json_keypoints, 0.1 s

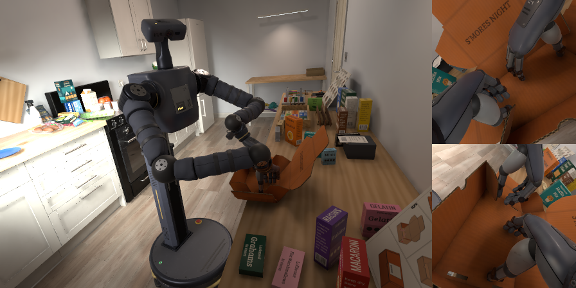R 542 -86 876, 1 2 -100, -14 99 2, 89, tips 15 -5 124, 21 99 125, 4 99 125, -13 99 122, -28 99 105. L 472 9 904, 0 -5 -100, -99 -17 1, 13, tips 15 -35 123, 21 -63 125, 4 -63 125, -12 -66 122, -28 -67 109. Base. Camera 842 -834 1401, -52 77 -38, 85 52 -10
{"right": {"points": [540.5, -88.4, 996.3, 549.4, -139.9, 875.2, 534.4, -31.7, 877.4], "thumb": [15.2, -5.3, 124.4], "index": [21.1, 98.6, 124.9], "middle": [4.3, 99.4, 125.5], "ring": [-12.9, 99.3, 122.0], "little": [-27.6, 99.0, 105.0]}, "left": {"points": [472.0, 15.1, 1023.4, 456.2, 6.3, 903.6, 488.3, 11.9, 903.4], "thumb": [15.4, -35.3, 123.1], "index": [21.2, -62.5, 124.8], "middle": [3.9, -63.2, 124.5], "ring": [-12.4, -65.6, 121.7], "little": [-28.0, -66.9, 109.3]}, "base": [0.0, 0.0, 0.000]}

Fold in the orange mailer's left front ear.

{"right": {"points": [540.6, -88.8, 984.0, 546.9, -133.7, 863.2, 533.8, -39.8, 864.8], "thumb": [14.2, 4.7, 125.5], "index": [21.0, 98.6, 124.8], "middle": [4.9, 98.2, 126.7], "ring": [-12.9, 99.5, 122.0], "little": [-27.6, 99.1, 105.0]}, "left": {"points": [477.3, 7.5, 1018.1, 444.3, -2.9, 900.2, 495.6, 6.0, 896.6], "thumb": [14.4, -16.3, 126.1], "index": [21.4, -64.9, 125.5], "middle": [3.9, -64.9, 125.1], "ring": [-12.4, -65.9, 121.7], "little": [-27.9, -66.8, 109.3]}, "base": [-0.1, 0.0, 0.000]}
